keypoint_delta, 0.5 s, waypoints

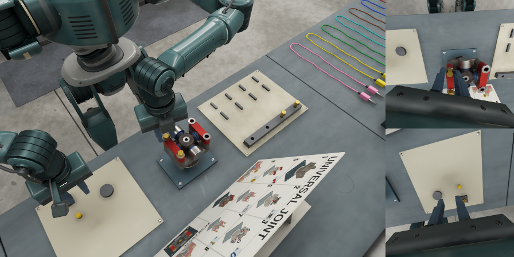R -270 599 209, 0 100 -1, -78 0 -63, 27. L -65 563 353, 2 100 0, 92 -2 38, 22. Base. Camera 716, 1 83 55, 100 -1 0

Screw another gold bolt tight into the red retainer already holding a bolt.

R500500500 L500500500481500521520500479 B500500500
